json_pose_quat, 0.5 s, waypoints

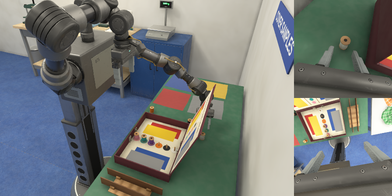R 343 -178 1362, 0 0 -100, 0 -100 0, 110. L 671 229 855, 12 -76 -64, -99 -16 -1, 51. Base. Camera 699 -841 1752, -30 77 -56, 93 37 0
{"right": {"position": [0.343, -0.178, 1.362], "rotation": [0.001, -1.000, 0.001, -0.001], "gripper": 0.110}, "left": {"position": [0.671, 0.229, 0.855], "rotation": [0.272, 0.688, -0.590, 0.323], "gripper": 0.051}, "base": [0.000, 0.000, 0.000]}

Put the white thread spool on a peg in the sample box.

{"left": {"position": [0.674, 0.200, 0.843], "rotation": [0.275, 0.691, -0.585, 0.322], "gripper": 0.048}}
